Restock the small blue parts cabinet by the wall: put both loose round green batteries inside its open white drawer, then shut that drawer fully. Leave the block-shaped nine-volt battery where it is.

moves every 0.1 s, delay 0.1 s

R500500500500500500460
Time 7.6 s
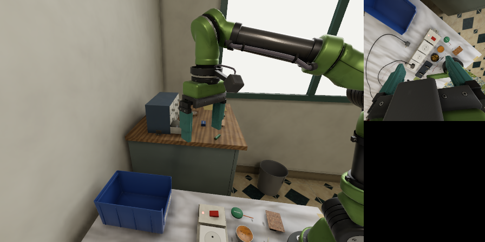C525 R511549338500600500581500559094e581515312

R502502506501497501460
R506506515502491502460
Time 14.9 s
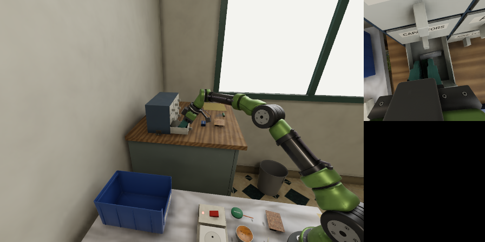C525 R496597435448585510516499599018e567548364

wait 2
R505493499
R510484498
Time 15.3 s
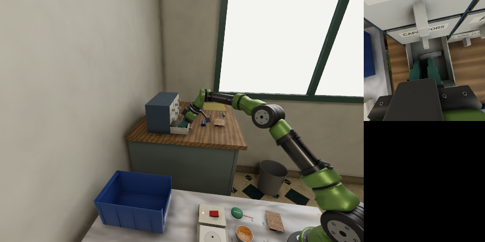C525 R496597435448585510516499599018e567548364

R517473498500501500500
R523468498500503501522
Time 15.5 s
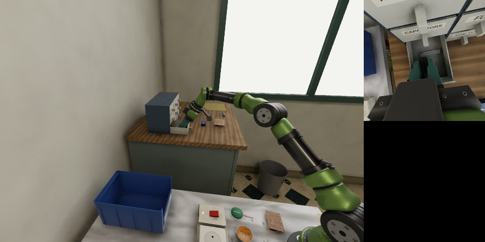C525 R498594435448585510517498599018e568546363

R533472507500511502500
R540480517500519503500
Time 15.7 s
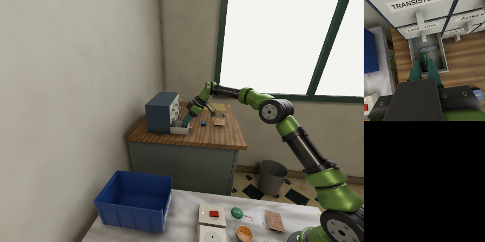C525 R504585435447584512521499598018e574539359

R544487524500523504500
R545493527501524504500
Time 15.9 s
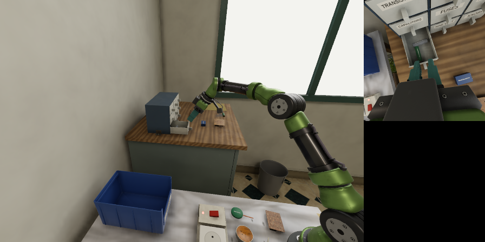C525 R511582438447583519532499595021e576536357

R544497529501524504500
R544499530502524504500
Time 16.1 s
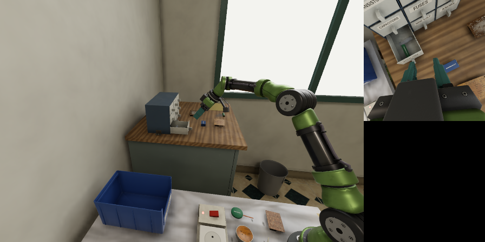C525 R524580445450581531553500585040e581532355

R543501531502524503500
R542502531502525503500
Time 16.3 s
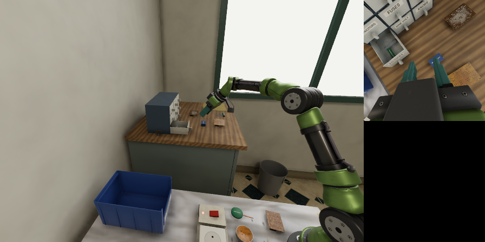C525 R534580452454579541568501573040e583531354

R542504532503525503500
R541505532504524503500
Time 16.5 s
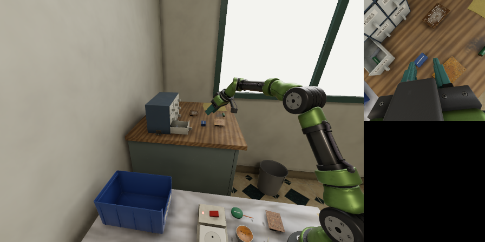C525 R541581457459578548578501563040e583532354

R540507533504524502500
R539507534503524502500
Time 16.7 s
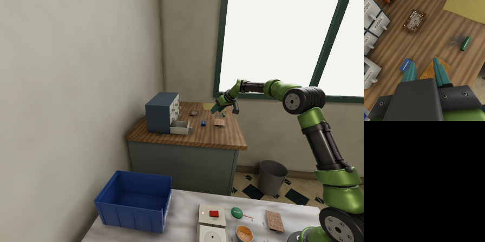C525 R552582466470575559590502543040e583534357

R538510535503524502500
R534511534504523501500
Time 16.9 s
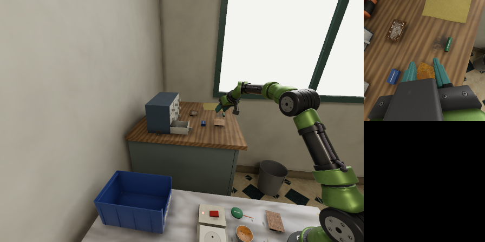C525 R559584472477574564595503531040e582535359

R523512528504519501500
R513511520503513500500
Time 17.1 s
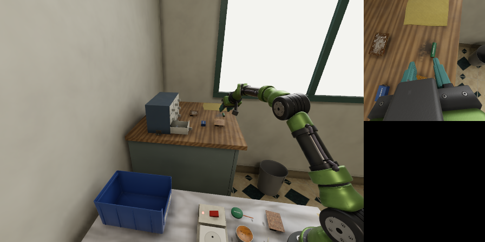C525 R568587481491571570599503510040e579543365

R505507510501506500500
hold
